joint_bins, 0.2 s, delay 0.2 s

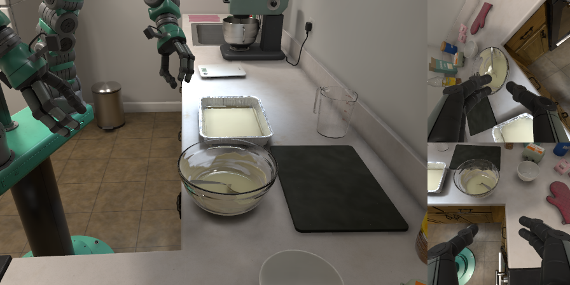R joints 70 1 -20 18 75 30 14, 598 -441 299, 56 16 -82, 34 -94 6, 70, tips 0 -44 146, 12 43 147, -12 43 147. L joints -24 8 6 17 21 18 -18, 691 -119 266, 38 -59 -72, -76 24 -60, 24, tips 0 21 145, 12 -20 146, -12 -20 147. Camera 996 -954 597, -21 84 -51, 97 25 2

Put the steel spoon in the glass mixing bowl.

128 128 128 128 128 128 128 142 128 128 128 128 128 128 128 128 128 132 124 130 130 125 129 126 48 128 128 128 128 128 128 128 128 128
